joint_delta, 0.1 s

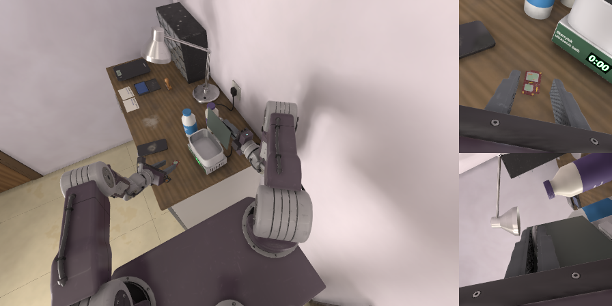R joints 37 88 104 134 100 91, 532 -311 209, 99 14 2, -1 17 -99, 8. L joints -6 90 76 122 43 -165, 561 -18 53, 47 -63 -62, -80 -59 0, 44. Torso joints 916. Camera 4 -34 914, 47 -26 -85, -49 -87 0

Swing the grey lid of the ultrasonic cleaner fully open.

R504502500490499498499 L487523456499487521500
